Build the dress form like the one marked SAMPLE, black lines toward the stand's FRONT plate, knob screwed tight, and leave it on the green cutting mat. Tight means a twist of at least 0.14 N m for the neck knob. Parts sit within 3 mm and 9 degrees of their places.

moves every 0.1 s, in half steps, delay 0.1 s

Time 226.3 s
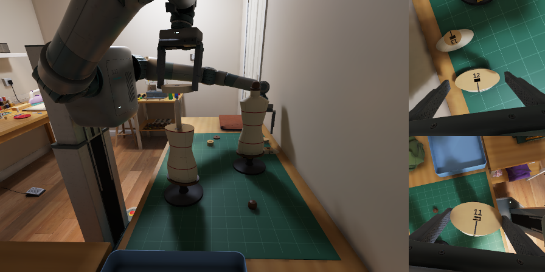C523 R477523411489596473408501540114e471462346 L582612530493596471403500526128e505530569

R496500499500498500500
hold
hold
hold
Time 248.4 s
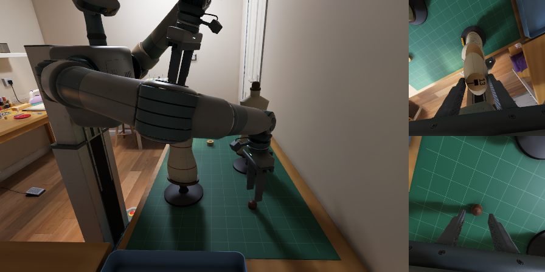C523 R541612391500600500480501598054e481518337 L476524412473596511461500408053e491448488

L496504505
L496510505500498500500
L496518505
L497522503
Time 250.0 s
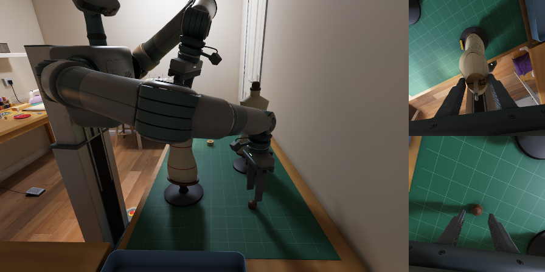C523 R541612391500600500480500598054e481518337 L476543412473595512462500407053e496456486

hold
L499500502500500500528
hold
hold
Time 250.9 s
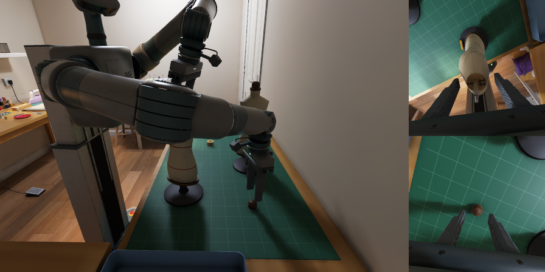C523 R541612391500600500480500598054e481518337 L476544412473595512462501407081e497456486

L548418508497506497500
L567428540496512493500
L580452575495518490495e512480574
L582486605494524486500
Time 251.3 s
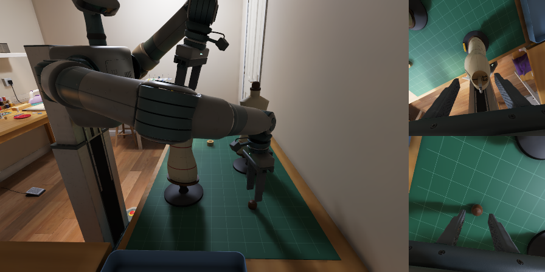C523 R541612391500600500480500598054e481518337 L484532414475596511459500409081e496452493

L575516622492526485494
L565542627490530485500
L557558627488532484495
L549568625488534484500
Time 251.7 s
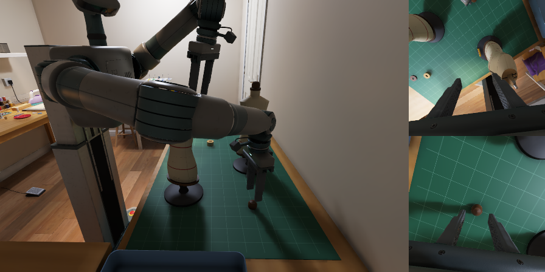C523 R541612391500600500480500598054e481519337 L494533430483598510448500415072e499451507

L543572623487536482495
L538578621486536483500e519538635
L534582620484538483500e514546637
L530584617484540485500e511556643
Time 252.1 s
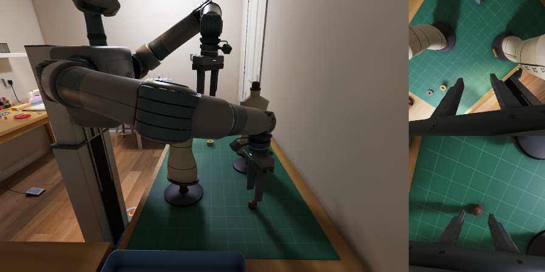C523 R541612391500600500480500598054e481519337 L502545450494600505432500426062e502456529

L527586616483542487500e506568645
L523590615482542489500
L519592612482542489500
L516594611482540491500
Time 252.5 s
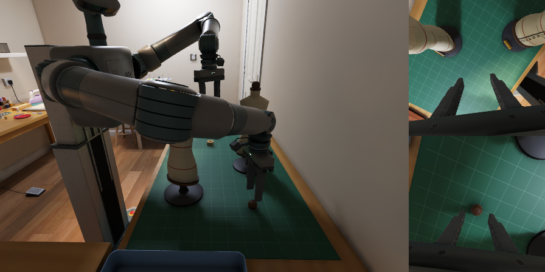C523 R541612391500600500480500598054e481519337 L507560470503600495416500446062e502469558

L512594610482540491500e467598649
L508596609483538493500e456598643
L506598608485536494500
L503600605487534496500
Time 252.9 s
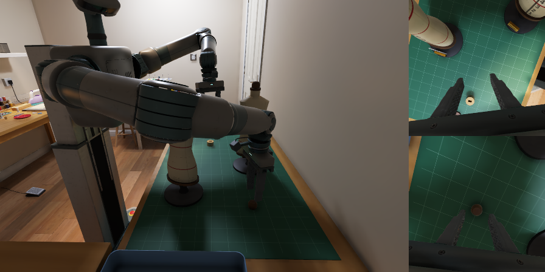C523 R541612392500600499480501598054e481518337 L509576488506599484406500465062e495484581

L503602605488530497500
L499604604488530497500
L498606601488528497500e419596599
L495604594490526497500e423588584
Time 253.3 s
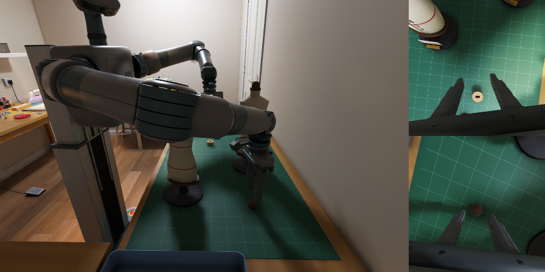C523 R541612392500600499480501598054e481518337 L509592504504597476402500482062e483500599

L494600586492522498500e433576566
L495584567494516498500e452554542
L494568548496510499500e470544523
L497542526
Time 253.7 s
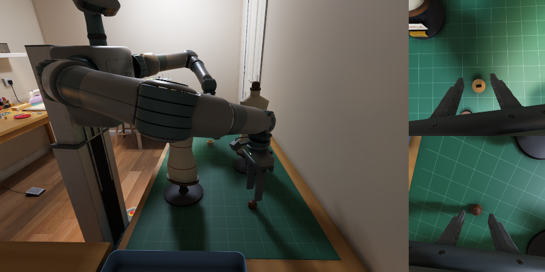C523 R541612392500600499480501598054e481518337 L508608517502596471400500494062e473510608

hold
hold
hold
hold
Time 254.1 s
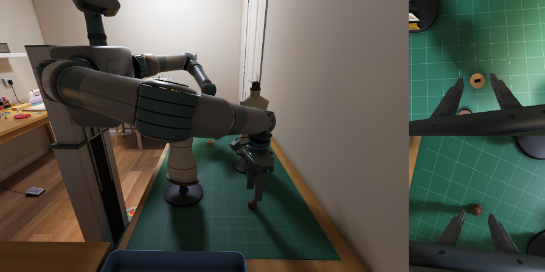C523 R541612392500600499480501598054e481519337 L508612520502595470400500495062e472512609

L498516499
L498536499
L498554499500498500500
L498560499
L499552498
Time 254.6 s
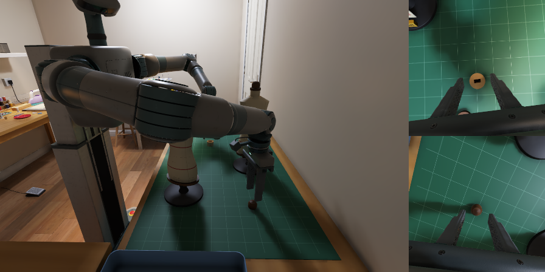C523 R541612392500600499480501598054e481519337 L508616520502596470400500495062e473514608

L499540498
L498524499
L498512499
hold
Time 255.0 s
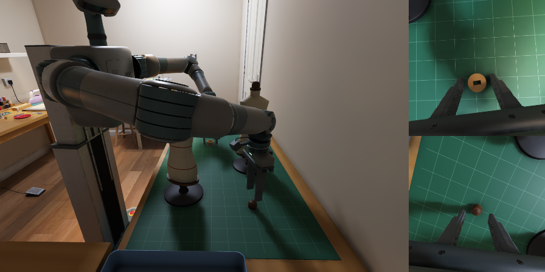C523 R541612392500600499480501598054e481519337 L508624520502595470400500494062e475518607

L498500499500500500460
L498498499500500500460
L498498499500500500460
L498498499500500500490
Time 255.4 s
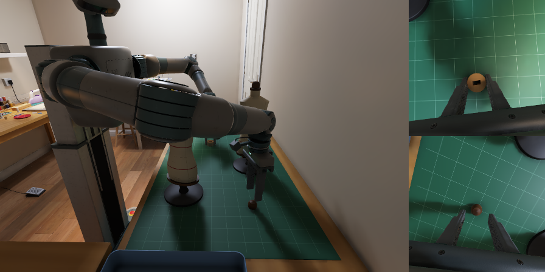C523 R541612392500600499480501598054e481519337 L508624520502595470400500494039e475518606

L498494499500500500490
L498482499500500500490
L499462498
L496434486e499470502
L491412472502502499500
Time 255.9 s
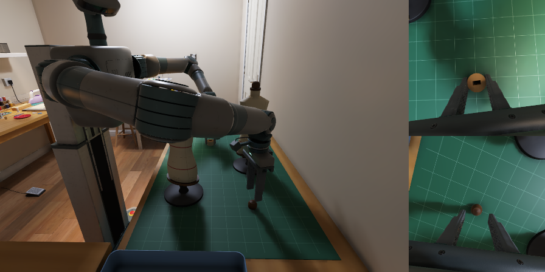C523 R541612392500600499480501598054e481519337 L508621520502595470400500494039e474516607

L486396448502506501500
L480390427502508501500
L476390412500510500500
L472392402500510500500e560446443
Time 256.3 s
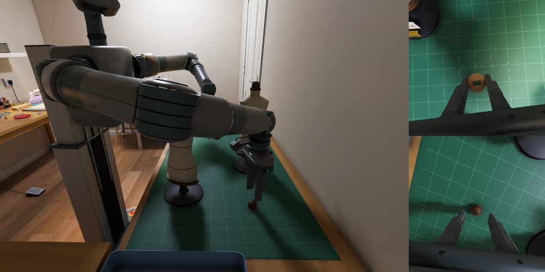C523 R541612392500600499480501598054e481518337 L507608513501596471400500496039e476511606

L469396397500512500500e569440426
L467398392500512500500e572434419
L467400390500514500500
L465402390500514500500
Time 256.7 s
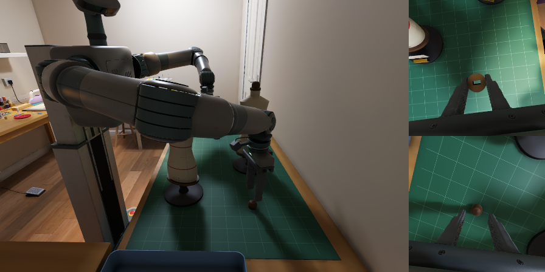C523 R541612392500600499480501598054e481519337 L503589495500596471400500503039e489499593

L465402392500516500500
L465402392500516500500e555428395
L463404391500516500500e550426392
L463404389499516502500e543426390
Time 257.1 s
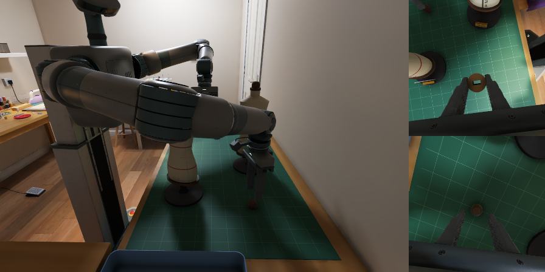C523 R541612392500600499480501598054e481518337 L498574478497596472401501511039e499488577

L463404389499518502500e536430390
L463404391498518501500e527436391
L461402391498518499500e521436392
L460402393498516499500e515438392
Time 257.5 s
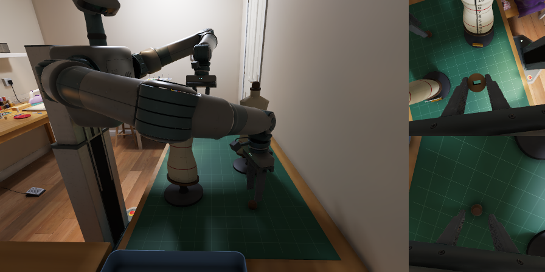C523 R541612391500600499480501598054e481518337 L494561463494596472402500519039e503479564

L460402393498516499500e509440390
L460402393498516501500e504446393
L458404394498514501500
L456404393500514500500
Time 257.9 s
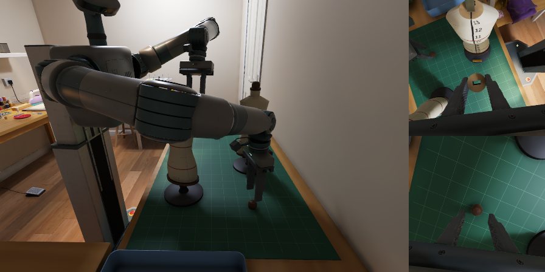C523 R541612391500600499480501598054e481518337 L489546445492596473404500528039e506468547

L456406393498512499500
L454408393498512499500
L454420395498510501500e483460395
L454436401498510499500
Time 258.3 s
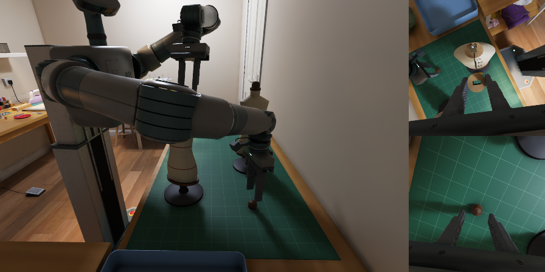C523 R541612391500600499480501598054e481518337 L483531428490596473406500535039e505460529

L462462416
L470486437
L482498461
hold
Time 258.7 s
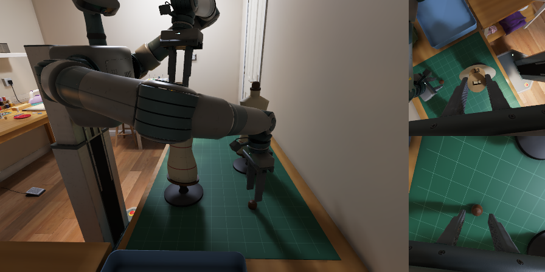C523 R541612391500600500480500598054e481518337 L477523412489596473408500539039e502455513

hold
hold
hold
hold
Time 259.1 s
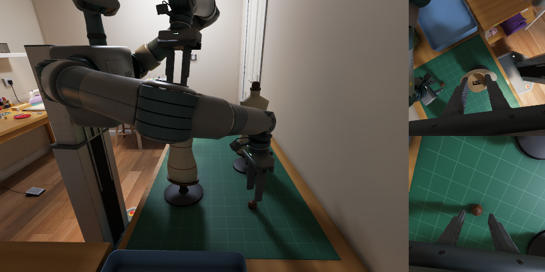C523 R541612391500600500480500598054e481518337 L476524411489596473408501539039e502455512

hold
hold
L498498506
L498500508
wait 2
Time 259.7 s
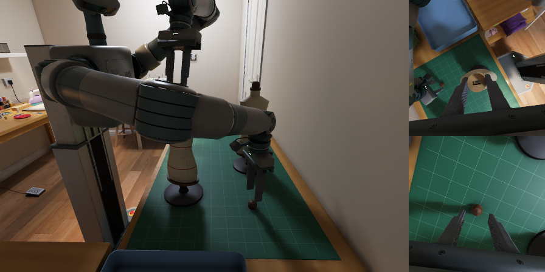C523 R541612391500600500480500598054e481518337 L476524411489596473408501539039e502455512

hold
hold
L499500502499500502500
L499504502499500504500
L499512502
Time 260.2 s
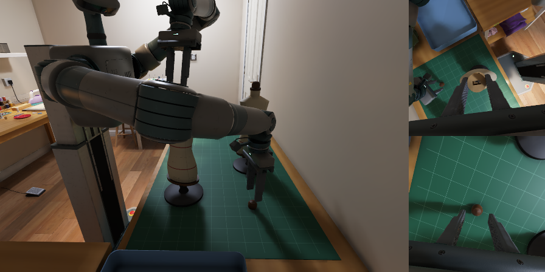C523 R541612391500600500480500598054e481518337 L476524411489596473408500539039e502455512

L498520501
L497524503
L497528503
L497530503
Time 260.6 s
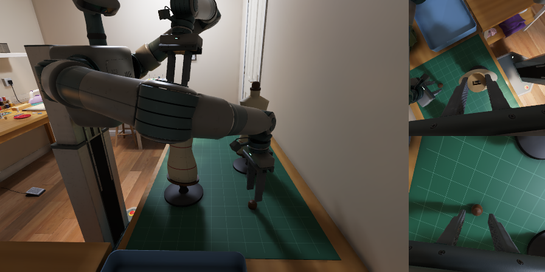C523 R541612391500600500480500598054e481518337 L477527411487595472408499539039e503457512

L499532502
L499538502
L498544501
L497544503
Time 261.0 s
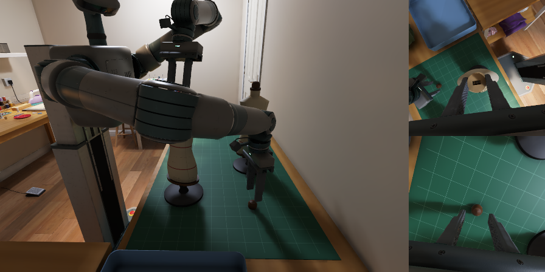C523 R541612391500600500480500598054e481518337 L477534411487595473408499539039e505460512

L497540503
L497526503
hold
hold
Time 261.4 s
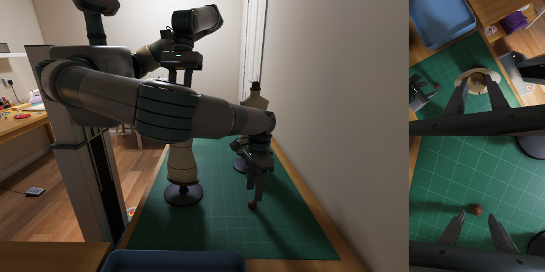C523 R541612391500600500480500598054e481518337 L476539411487595472408499539039e506463511

hold
hold
L499498502498500499525
hold
hold
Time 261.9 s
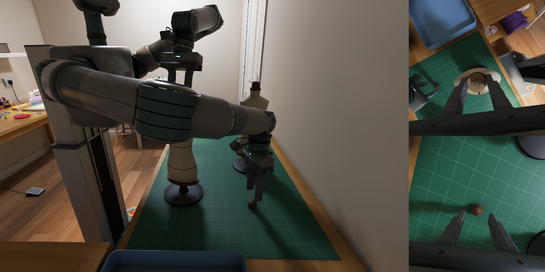C523 R541612391500600500480500598054e481518337 L477539411488595472408499539064e506463511

hold
L500490506
L502474513
L509462532e496488536
L517456555e497488562
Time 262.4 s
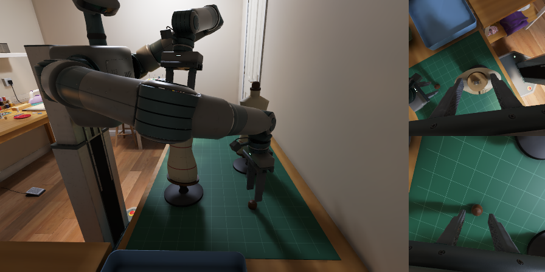C523 R541612391500600500480500598054e481518337 L477538412488595472408500539064e506463512

L528472583e503500588
L535498608500502500500e510520609
L539528622e514538623
L542546629502504501500e513550629
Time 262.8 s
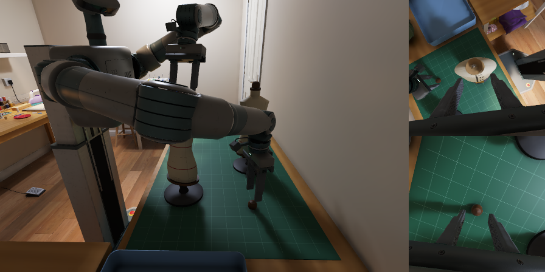C523 R541612391500600500480500598054e481518337 L480533422488595471408500539064e506461524

L541556631502506501500
L539560630502506501500
L538564628502506501500
L538564628500506500500e486568625
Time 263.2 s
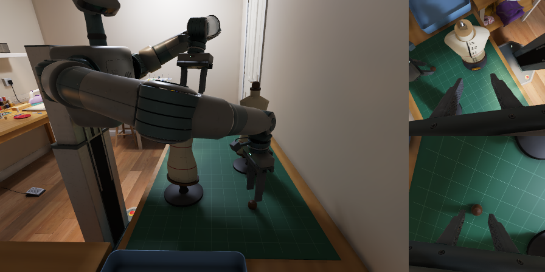C523 R541612391500600500480500598054e481519337 L488543445487595472409500542064e506472550

L538566626501508498503
L538568626501508498500
L538570626502508499500
L539570624502508501500e459570613
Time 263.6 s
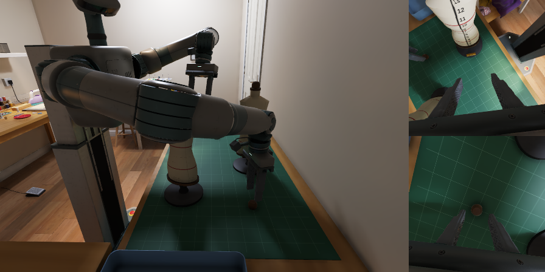C523 R541612391500600499480501598054e481518337 L493552462486595472411500545067e503480566

L539570622502508499500
L538572621502508499500
L538572621502510499500
L538574621e441560589
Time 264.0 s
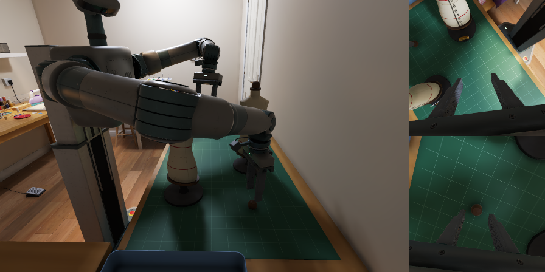C523 R541612391500600499480501598054e481519337 L499565484485595473413500549067e493494588

L538576621502508499500e439554582
L538576621502508499500e439550572
L538578619501508498500e439550566
L539578618501508498500e441544558
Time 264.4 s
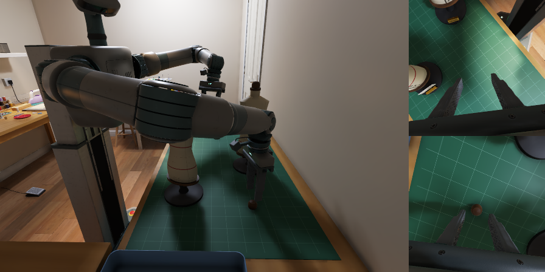C523 R541612392500600499480501598054e481519337 L504575501484595474415500553067e485501597

L537580617
L537582617502506499500
L535582614502506499500
L536586613
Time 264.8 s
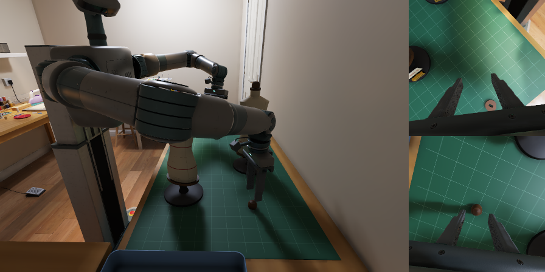C523 R541612392500600499480501598054e481519337 L510588520483595475417500556067e475508607

L536588606502504499500
L532586599
L526578581e487522509
L518568559e498516501
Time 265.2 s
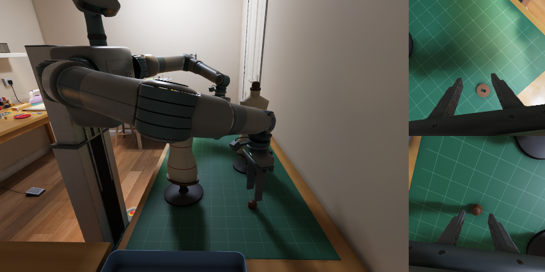C523 R541612392500600499480501598054e481519337 L516604539482595475419500558067e468515611

L510550536
L505528518
hold
hold
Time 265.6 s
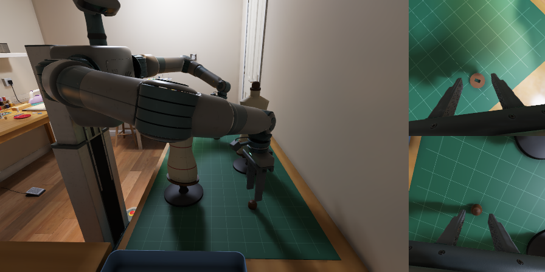C523 R541612392500600499480501598054e481518337 L518612545483595476419500558067e468516611

hold
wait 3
L498496493
hold
hold
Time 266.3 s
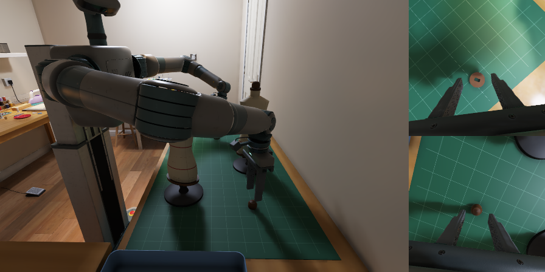C523 R541612392500600499480501598054e481518337 L518612546483596476419500558067e468516611

hold
hold
L498516499500498500500
L498536499
L498554499
